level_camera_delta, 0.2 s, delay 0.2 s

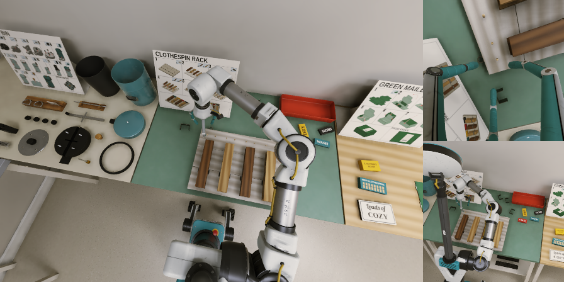R -39 733 359, -1 100 -1, -86 -1 -51, 74, tips 0 -44 199, 37 22 199, -38 21 199. Base. Camera 1633, 0 93 36, 100 0 0

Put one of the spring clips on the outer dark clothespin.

R439503532500576499501t500500500i500500500m500500500 B500500500
